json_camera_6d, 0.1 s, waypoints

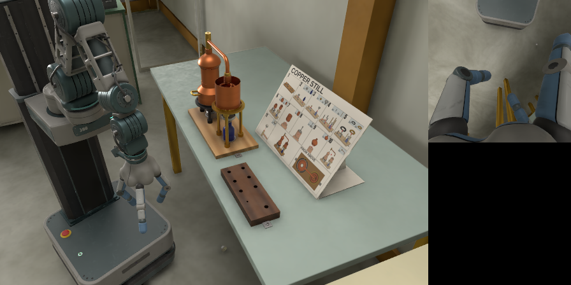R -198 167 1032, 5 80 60, 99 -10 5, 55, tips 0 -37 158, 124 0 138, 0 37 158, -123 0 138. Base. Camera 1534, -4 -80 -60
{"arm": {"position": [-0.198, 0.167, 1.032], "rotation": [-0.105, -0.593, 0.798, 0.993, -0.102, 0.054], "gripper": 0.055, "thumb": [0.000, -0.037, 0.158], "index": [0.124, 0.000, 0.138], "middle": [0.000, 0.037, 0.158], "ring": [-0.123, 0.000, 0.138]}, "base": [0.000, 0.000, 0.000]}

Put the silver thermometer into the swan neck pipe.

{"arm": {"position": [-0.199, 0.166, 1.032], "rotation": [-0.106, -0.595, 0.797, 0.993, -0.099, 0.058], "gripper": 0.056, "thumb": [0.000, -0.037, 0.158], "index": [0.124, 0.000, 0.138], "middle": [0.000, 0.038, 0.158], "ring": [-0.123, 0.000, 0.139]}, "base": [-0.003, 0.000, 0.004]}
